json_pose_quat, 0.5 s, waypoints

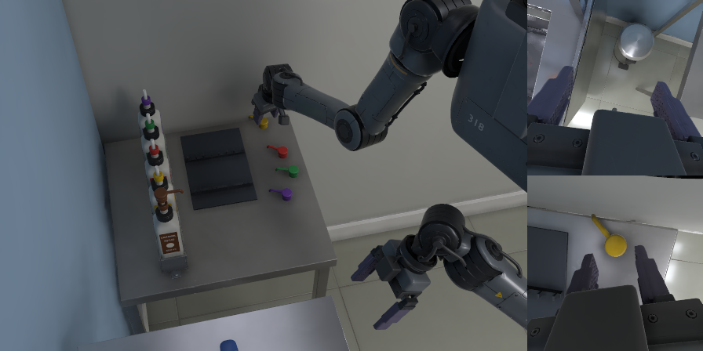R 66 -733 819, -2 -30 -95, -100 8 0, 46. L 350 -3 1124, 47 -15 -87, -30 -96 0, 94. Base. Camera 864 371 2243, -36 -51 -78, -81 58 0
{"right": {"position": [0.066, -0.733, 0.819], "rotation": [0.112, 0.671, -0.726, 0.104], "gripper": 0.046}, "left": {"position": [0.350, -0.003, 1.124], "rotation": [0.038, 0.956, -0.145, 0.254], "gripper": 0.094}, "base": [0.000, 0.000, 0.000]}

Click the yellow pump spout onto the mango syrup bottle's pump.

{"right": {"position": [0.065, -0.745, 0.779]}, "left": {"position": [0.350, -0.003, 1.125]}}
